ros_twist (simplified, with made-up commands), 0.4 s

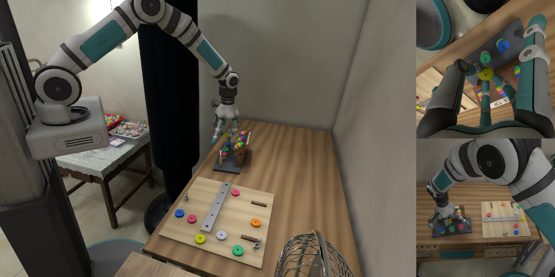R 661 32 130, 0 0 -100, 76 -64 0, 26, tips 0 -20 146, 102 -33 139, 13 18 146, -13 17 146, -104 -34 137. Camera 169 -811 612, 38 80 -46, 90 -43 1

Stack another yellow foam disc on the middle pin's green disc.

twist: {linear: {x: -0.004, y: 0.002, z: -0.062}, angular: {x: 0.00, y: 0.00, z: 0.02}}
gripper: {position: 0.025}
thumb: {thumb_x: 0.000, thumb_y: 0.000, thumb_z: 0.000}
index: {index_x: 0.007, index_y: -0.002, index_z: -0.003}
middle: {middle_x: 0.000, middle_y: 0.000, middle_z: 0.000}
ring: {ring_x: 0.001, ring_y: 0.003, ring_z: 0.001}
little: {little_x: -0.004, little_y: -0.001, little_z: -0.005}
